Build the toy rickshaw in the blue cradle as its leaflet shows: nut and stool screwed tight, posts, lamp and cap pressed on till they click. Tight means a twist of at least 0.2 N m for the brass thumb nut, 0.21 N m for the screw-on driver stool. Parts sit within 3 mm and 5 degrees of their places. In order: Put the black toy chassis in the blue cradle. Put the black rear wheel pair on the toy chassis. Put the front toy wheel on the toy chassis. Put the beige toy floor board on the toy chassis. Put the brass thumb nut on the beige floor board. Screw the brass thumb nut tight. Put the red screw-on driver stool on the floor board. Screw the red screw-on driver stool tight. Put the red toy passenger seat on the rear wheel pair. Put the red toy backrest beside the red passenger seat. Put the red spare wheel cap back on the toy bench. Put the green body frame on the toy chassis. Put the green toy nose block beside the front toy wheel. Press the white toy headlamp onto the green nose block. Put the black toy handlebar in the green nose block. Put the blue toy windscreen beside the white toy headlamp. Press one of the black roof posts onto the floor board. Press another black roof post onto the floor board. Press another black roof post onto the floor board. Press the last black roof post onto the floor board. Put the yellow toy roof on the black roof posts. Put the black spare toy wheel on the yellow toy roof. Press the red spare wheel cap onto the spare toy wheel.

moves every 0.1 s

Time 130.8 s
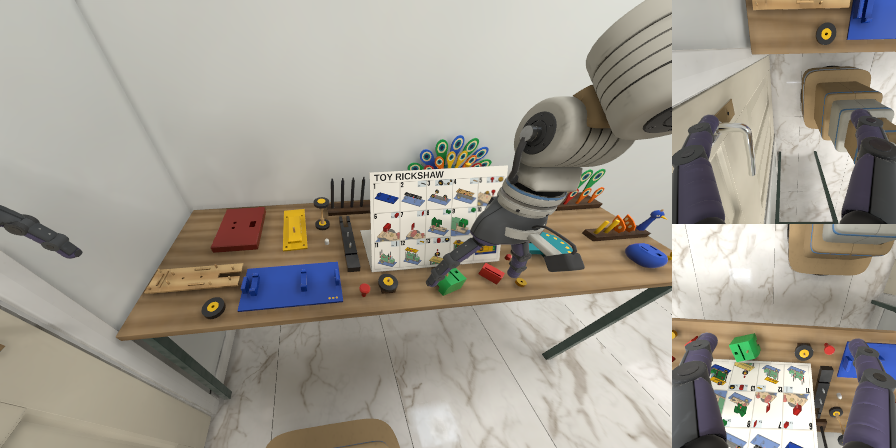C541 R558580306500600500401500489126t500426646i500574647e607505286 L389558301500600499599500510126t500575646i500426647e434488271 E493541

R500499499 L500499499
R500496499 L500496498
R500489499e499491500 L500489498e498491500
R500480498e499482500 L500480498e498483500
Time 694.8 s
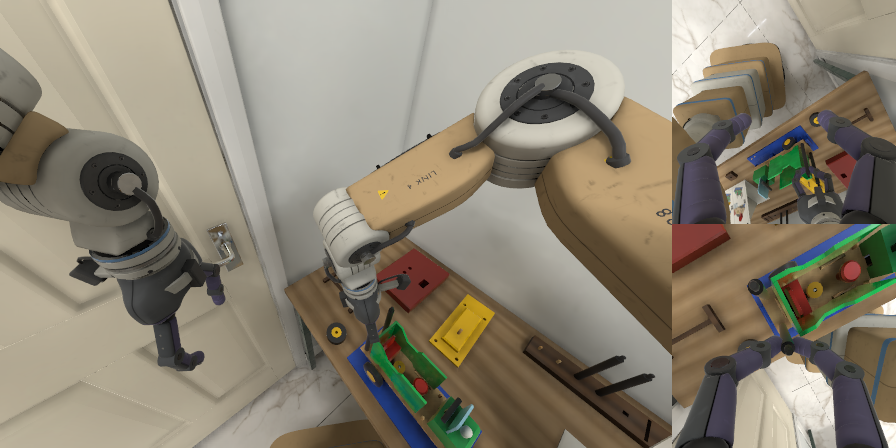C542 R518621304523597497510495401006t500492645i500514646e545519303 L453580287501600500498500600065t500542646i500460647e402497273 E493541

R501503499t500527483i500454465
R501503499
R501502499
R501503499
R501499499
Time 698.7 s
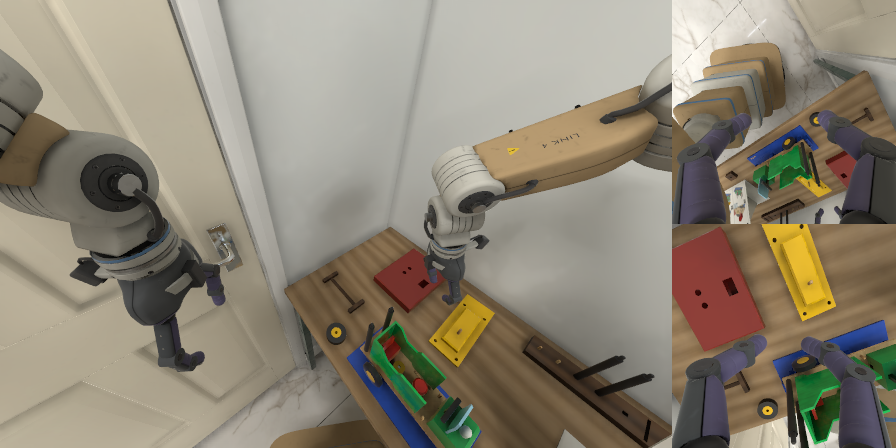C542 R560615323522597505522500402033t500475646i500525647e584514303 L453580287500600500498500600065t500542646i500460647e401497273 E493541

R500499499
hold
hold
R499499499
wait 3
B498499497
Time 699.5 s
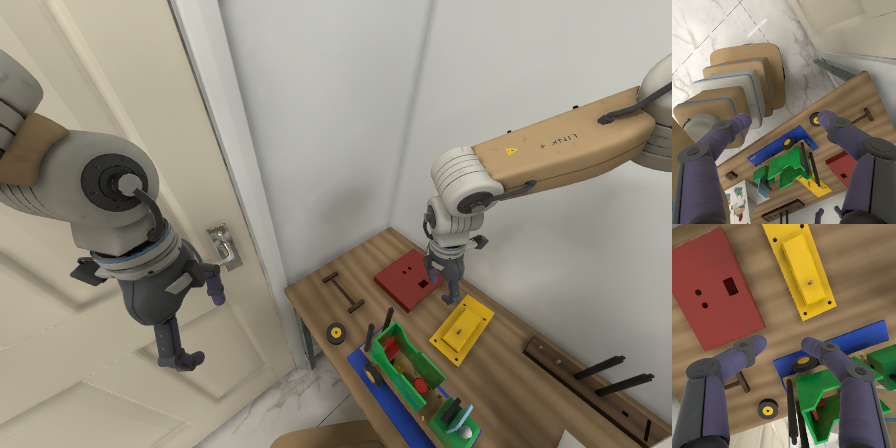C542 R560615323522597505522500402033t500475646i500525647e584514303 L453580287500600500498500600065t500542646i500460647e401497273 E493541

B491495485
B480488467
B470482451
B464480441
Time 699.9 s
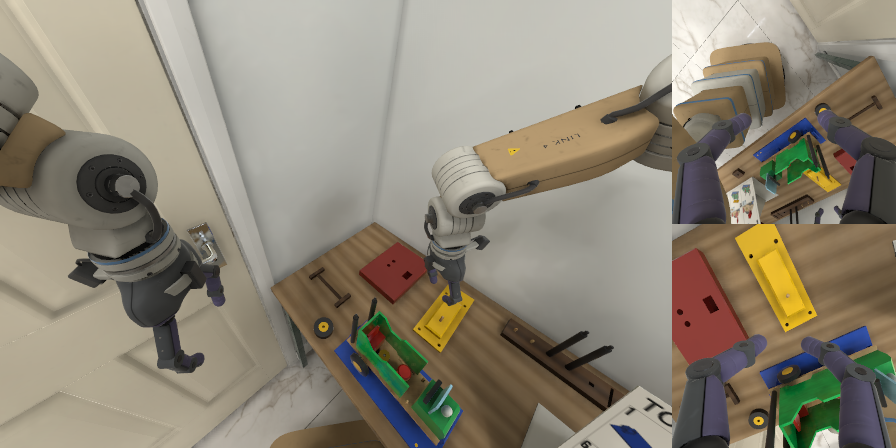C542 R560615322522597504522499402033t500475646i500525647e585514301 L454580286501600500498500600065t500542646i500460647e403497272 E493541

B461479437
B463480440
B470483452
B483489471
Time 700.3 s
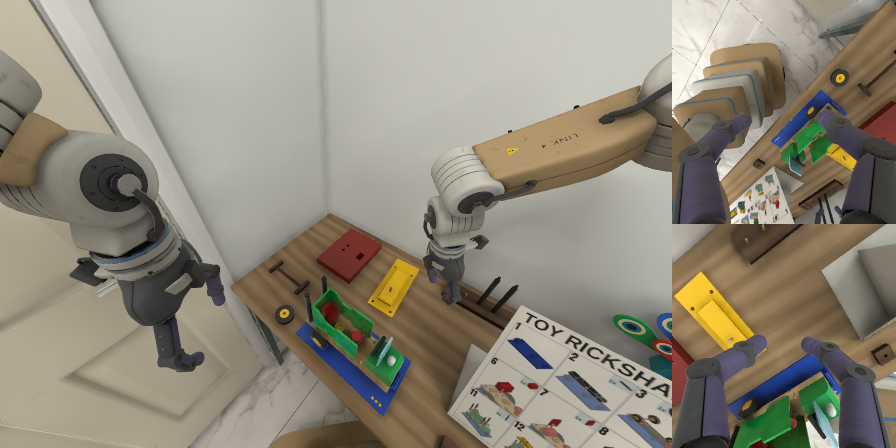C541 R559615323522597505522500402033t500475646i500525647e583514304 L453580287500600500498500600065t500542646i500460647e400497274 E493541

hold
hold
hold
hold
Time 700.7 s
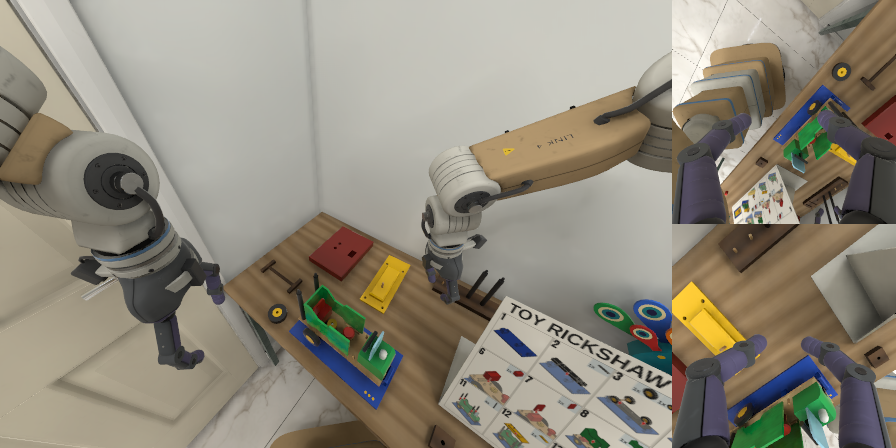C542 R560615323522597504522499402033t500475646i500525647e584514302 L453581287501600500498500600065t500542646i500460647e402497273 E493541

hold
hold
hold
hold
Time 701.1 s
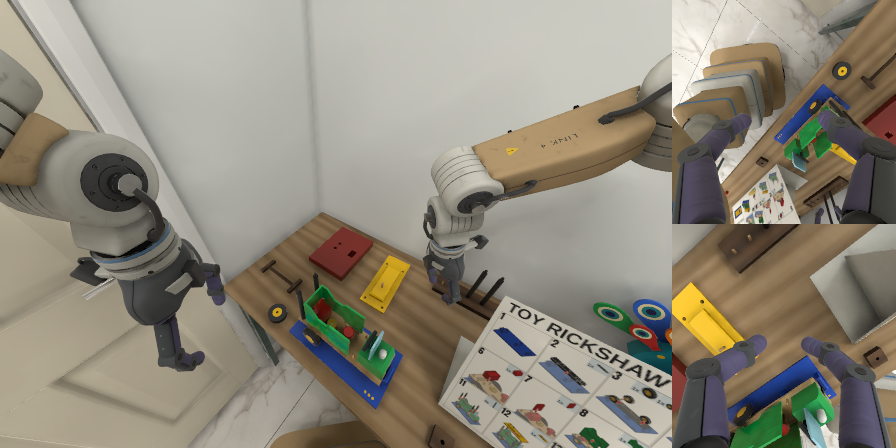C542 R560615323522597505522500402033t500475646i500525647e584514303 L453580287500600500498500600065t500542646i500460647e401497273 E493541

hold
hold
R508499502
R518501507
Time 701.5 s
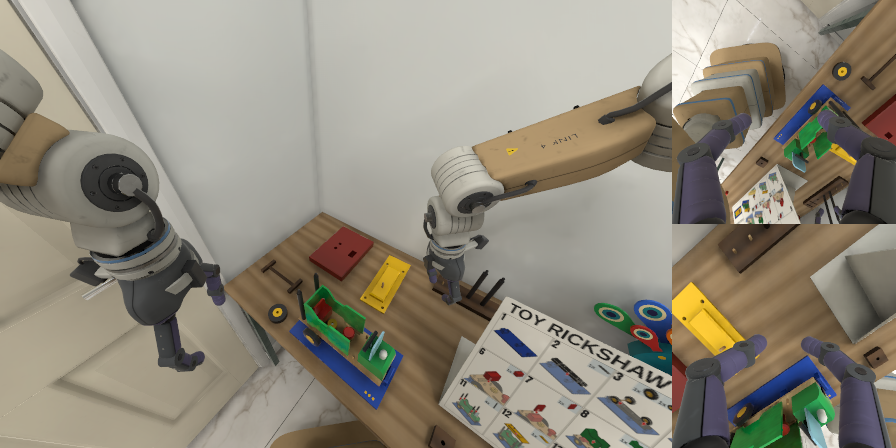C542 R561615323522597505522500402033t500475646i500525647e585514303 L453580287500600500498500600065t500542646i500460647e402497273 E493541

R533503515e526508496
R544504520e534513494
R554505523e535514492
R555505524e533517491
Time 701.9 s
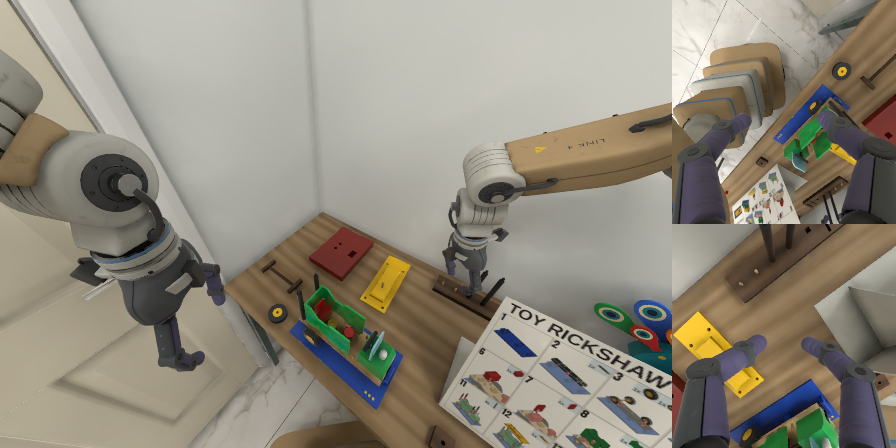C542 R577617331522598504522499402033t500475646i500525647e597518300 L453581287500600500498500600065t500542646i500460647e401497273 E493541

R555505524
R550504522e521516493
R539502517e514514496
R526501511
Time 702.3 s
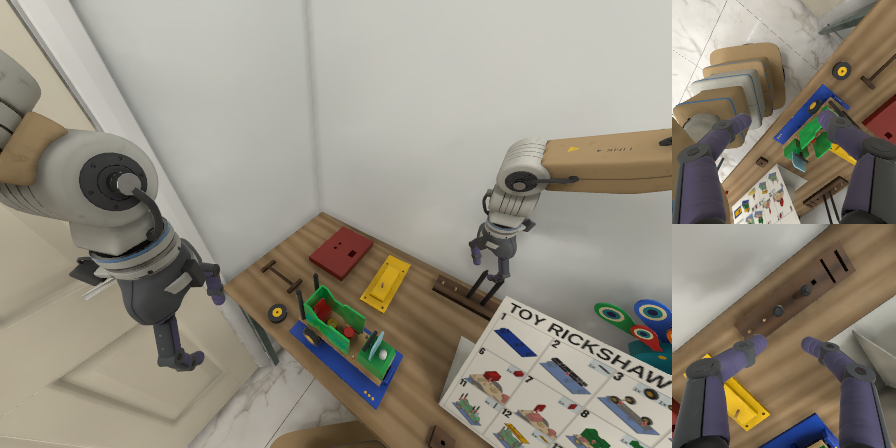C542 R598619339521598504522499402033t500475646i500525647e606524296 L453580287500600500498500600065t500542646i500460647e401497273 E493541

R511499505
hold
R499498499
R499498499501500500500
